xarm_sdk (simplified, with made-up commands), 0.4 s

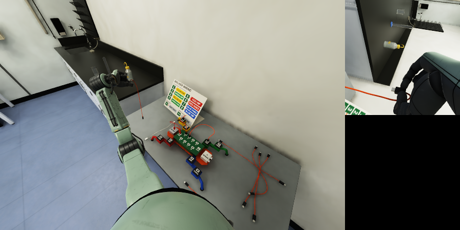R 818 276 429, 62 -61 -49, 73 68 8, 0, tips 23 42 128, 25 69 131, 8 54 76, -13 52 67. Base. Head 0 44. Camera 112 1 807, 72 0 -69, 0 -100 0
arm.set_servo_cartesian([817.6, 276.4, 429.1, 170.9, 60.5, 125.2])
arm.set_gripper_position(2)
arm.move_thumb(22.9, 42.3, 128.4)
arm.move_index(25.2, 69.1, 131.0)
arm.move_middle(8.3, 54.2, 75.7)
arm.move_ring(-13.3, 52.0, 67.0)
base.move(0.0, 0.0, 0.0)
head.move(0.0, 44.0)

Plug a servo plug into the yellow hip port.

arm.set_servo_cartesian([810.2, 240.7, 361.2, 170.9, 61.3, 126.8])
arm.set_gripper_position(4)
arm.move_thumb(23.9, 46.2, 126.9)
arm.move_index(25.2, 64.1, 128.5)
arm.move_middle(8.4, 53.4, 76.4)
